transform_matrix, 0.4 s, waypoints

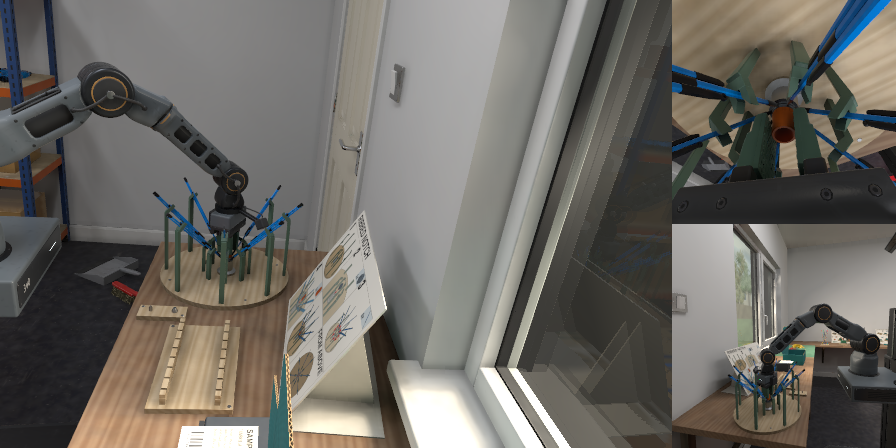R 571 188 75, 1 0 -100, -47 -89 -1, 21. Base. Camera 528 -1009 664, 24 89 -38, 97 -21 13
matrix: 0.885 -0.465 0.010 0.571 -0.465 -0.885 0.001 0.188 0.009 -0.005 -1.000 0.075; gripper: 0.021
base: 0.000 0.000 0.000

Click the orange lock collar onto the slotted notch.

matrix: 0.885 -0.465 0.009 0.571 -0.465 -0.885 0.000 0.188 0.008 -0.004 -1.000 0.074; gripper: 0.036
